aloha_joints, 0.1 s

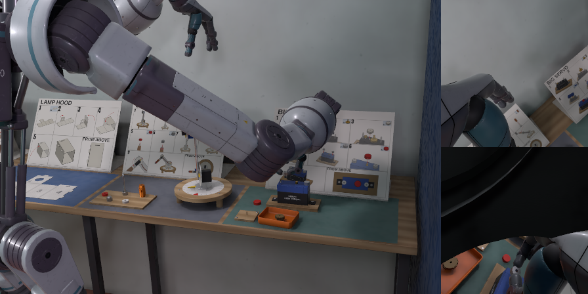R joints 47 39 -27 69 84 -99 -96, 662 -375 110, 0 1 -100, -27 96 1, 3, tips 24 41 133, 27 74 135, 9 56 79. L joints 85 15 -58 109 43 -114 69, 637 -94 513, 0 0 -100, -100 0 0, 119, tips 21 14 152, 30 -130 154, 6 -130 154. Torso joints 553. Base. Camera -727 -1016 704, 80 51 -31, 52 -85 -5
[1.491, 0.262, -1.012, 1.911, 0.756, -1.981, 1.207, 1.00, 0.021, 0.014, 0.152, 0.030, -0.130, 0.154, 0.006, -0.130, 0.154, 0.823, 0.683, -0.465, 1.202, 1.462, -1.724, -1.670, 0.03, 0.024, 0.041, 0.133, 0.027, 0.074, 0.135, 0.009, 0.056, 0.079, 0.553, 0.000, 0.000, 0.000]

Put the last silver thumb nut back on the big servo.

[1.491, 0.261, -1.012, 1.911, 0.756, -1.982, 1.209, 1.00, 0.021, 0.014, 0.152, 0.030, -0.130, 0.154, 0.006, -0.130, 0.154, 0.863, 0.646, -0.500, 1.161, 1.441, -1.750, -1.706, 0.00, 0.025, 0.045, 0.131, 0.027, 0.069, 0.133, 0.009, 0.055, 0.079, 0.553, 0.000, 0.000, 0.000]
